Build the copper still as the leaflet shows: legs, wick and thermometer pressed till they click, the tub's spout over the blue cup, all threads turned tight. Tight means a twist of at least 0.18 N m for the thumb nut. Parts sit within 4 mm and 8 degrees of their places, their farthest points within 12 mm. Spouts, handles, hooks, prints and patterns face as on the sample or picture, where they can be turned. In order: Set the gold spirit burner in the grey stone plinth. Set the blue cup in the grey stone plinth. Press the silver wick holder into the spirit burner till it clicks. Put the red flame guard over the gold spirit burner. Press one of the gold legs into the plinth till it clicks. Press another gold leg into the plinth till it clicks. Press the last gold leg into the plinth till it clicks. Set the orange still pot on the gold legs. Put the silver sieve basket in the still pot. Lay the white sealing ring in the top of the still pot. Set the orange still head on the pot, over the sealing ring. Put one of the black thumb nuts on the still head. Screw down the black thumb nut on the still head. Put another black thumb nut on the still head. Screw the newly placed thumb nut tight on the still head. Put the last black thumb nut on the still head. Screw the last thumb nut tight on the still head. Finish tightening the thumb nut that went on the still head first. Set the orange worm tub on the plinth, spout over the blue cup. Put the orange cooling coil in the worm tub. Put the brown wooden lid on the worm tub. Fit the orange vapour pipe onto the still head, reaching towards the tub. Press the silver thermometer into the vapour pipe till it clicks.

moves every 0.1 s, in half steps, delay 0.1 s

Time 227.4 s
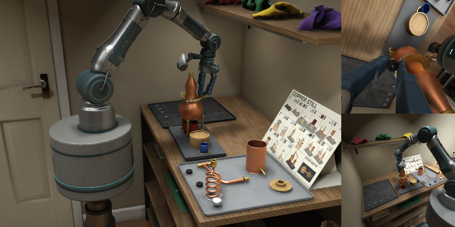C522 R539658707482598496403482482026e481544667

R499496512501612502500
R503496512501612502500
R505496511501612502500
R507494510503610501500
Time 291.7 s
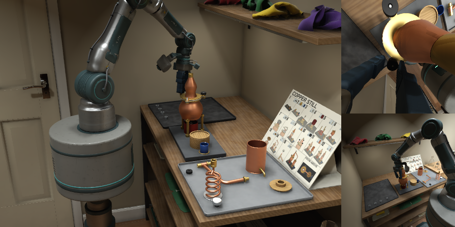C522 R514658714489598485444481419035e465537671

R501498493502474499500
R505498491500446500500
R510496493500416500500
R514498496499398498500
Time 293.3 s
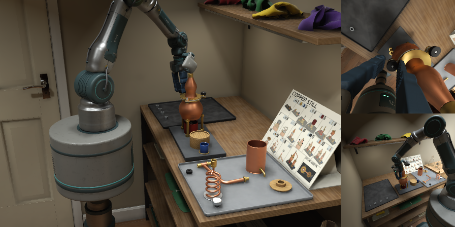C522 R519658714511598485562482424026e460534669

R494498501500502500500
R493498499500516500500
R492498497503530501500
R492498497503540501500
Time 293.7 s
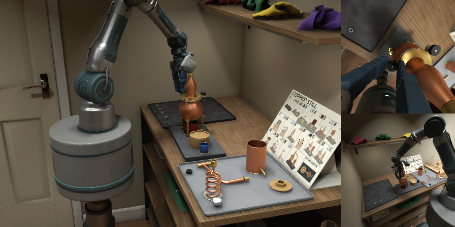C522 R518658714511598484557481420025e460534670

R492498497501542502500
R491498500500542500500
R491498500500538500500
R493498499500526500500
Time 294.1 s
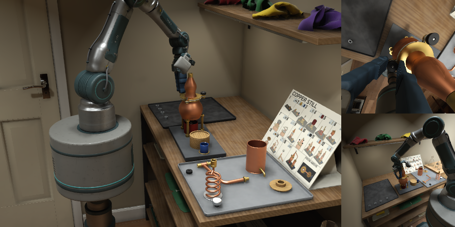C522 R518658713506598482530481407025e462535671

hold
R496498500
hold
R496498500501504502500
R493498499503516501500
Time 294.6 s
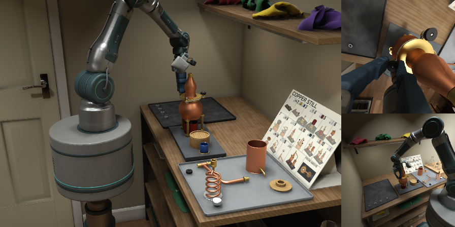C522 R517658713505598482526481405025e462535671

R490498498503530503500
R490498498503536501500
R491498500501538502500
R491498500501540502500
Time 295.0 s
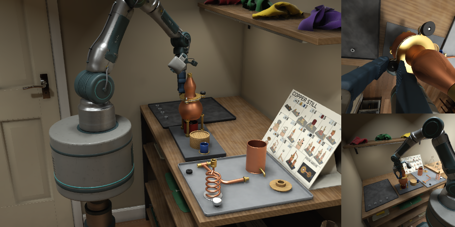C522 R516658713501598482507482402024e463536671

R491498500501540502500
R491498500501540502500
R491498500500540500500
R492498501500540500500
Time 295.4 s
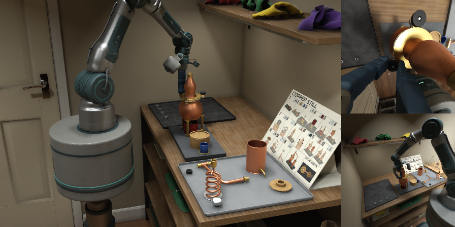C522 R515658713496598483481482403023e464536671

R490498502500540500500
R490498502503540501500
R492498501503538501500
R495498502501526502500
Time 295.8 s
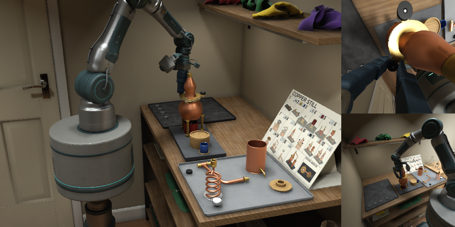C522 R514658713492598485457482412024e465536670

hold
hold
hold
R497498499500500500500
hold
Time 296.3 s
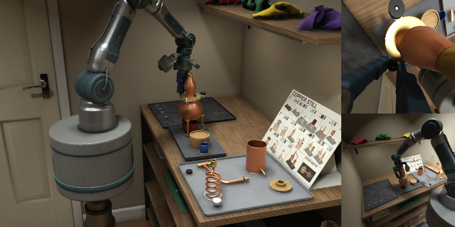C522 R514658713490598485450482415024e465537671

hold
hold
R497498499500500500510
hold
hold
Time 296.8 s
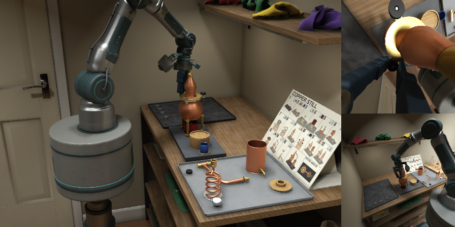C522 R515658713489598485451481415024e466537671

hold
hold
hold
R496492495502502499500
R493482494
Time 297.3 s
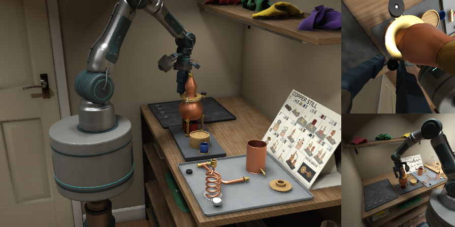C522 R514658713490598485451481415034e465537670

R493466494502502499500
R497450497
R499428498501508497500
R498406496501516497500
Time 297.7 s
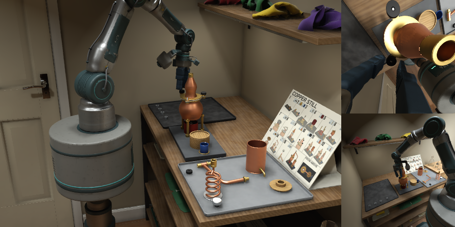C522 R514650713490598486449483416034e461533666

R496392491500530496500
R499392483502544495500
R501410462502552495500
R502434436502556495500
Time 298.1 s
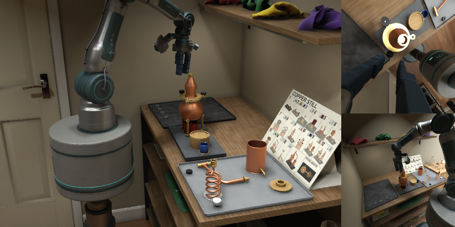C522 R514629711491599489429486431034e454527657

R502466413502558495500
R503488404502560495500
R504508402502560495500
R505518404503560497500
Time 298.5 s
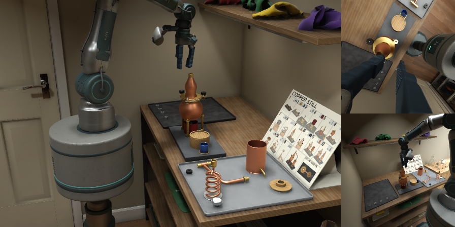C522 R514623694492600495407490466034e446523646

R503528404503560497500
R504532406503560497500
R502536407502560499500
R502536407502560499500
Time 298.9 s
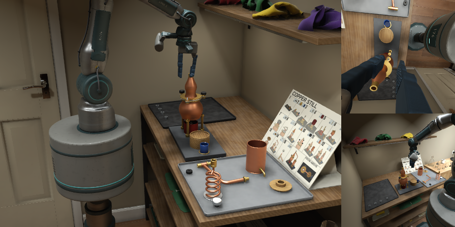C522 R515629677493600501400493503034e443522640

R503540409503560501500
R503542411503558501500
R503542411503558501500
R503542411503560501500
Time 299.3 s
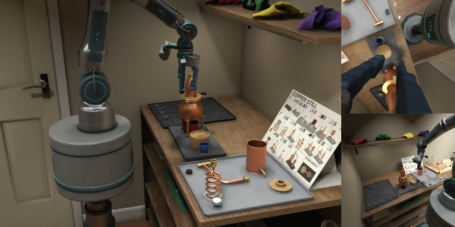C522 R516638656493600507413491549034e443522635

R502544411503560503500
R502546413504560505500
R504546412502558505500
R503548411502556505500
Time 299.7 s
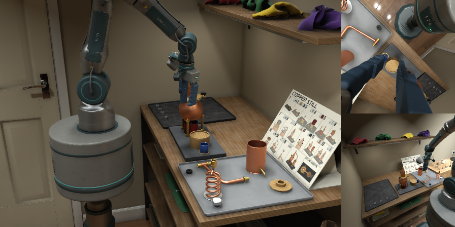C522 R517648638495599513443486581034e449523631

R503550411502550505500
R502552411502542505500
R501548425502526504500
R502542442498514501500
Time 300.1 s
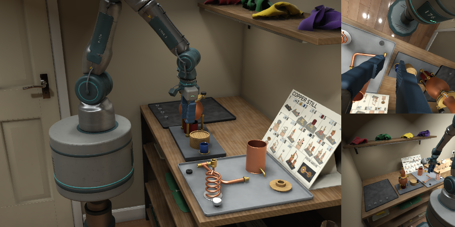C522 R518659620495598518474481595034e459526623

R501532464
R499522483497502499500
R498510495
hold
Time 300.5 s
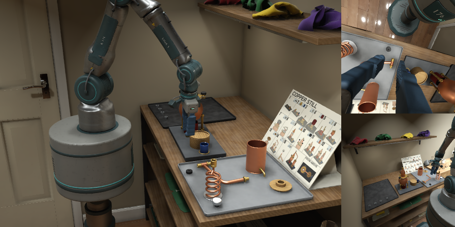C522 R518665613496598518478482596034e463528620

hold
hold
hold
R499496503
R498498505
